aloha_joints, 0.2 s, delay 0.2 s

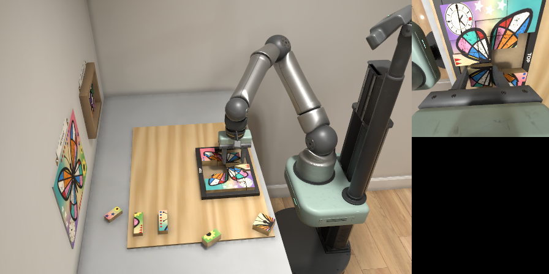R joints 67 48 106 127 -48 76 -29, 381 56 54, 0 0 -100, 100 0 0, 54. Torso joints 308. Base. Camera 597 1153 1066, -8 -77 -63, -100 10 1
[1.168, 0.843, 1.844, 2.217, -0.836, 1.327, -0.509, 0.49, 0.308, 0.000, 0.000, 0.000]

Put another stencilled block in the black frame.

[1.159, 0.843, 1.828, 2.223, -0.845, 1.314, -0.503, 0.44, 0.308, 0.000, 0.000, 0.000]
